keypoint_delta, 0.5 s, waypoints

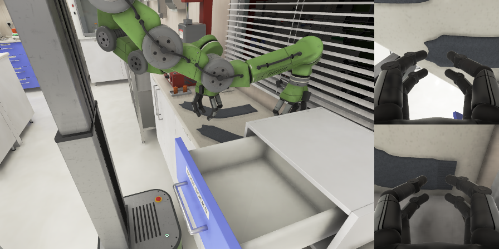R 373 389 647, -1 100 0, 92 1 38, 29, tips 18 -23 146, 18 22 146, -18 23 146, -18 -23 147. L 73 390 716, 0 100 0, 80 0 -60, 32, tips 18 24 147, 18 -24 146, -18 -24 146, -18 24 146. Base. Camera 1367, -1 52 85, 100 2 0

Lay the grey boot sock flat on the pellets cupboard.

R519560503497501500506501502t500500500i500500500m500500500r500501499 L505559497504499497497499503t500500500i500500500m500500500r500500500 B500500500
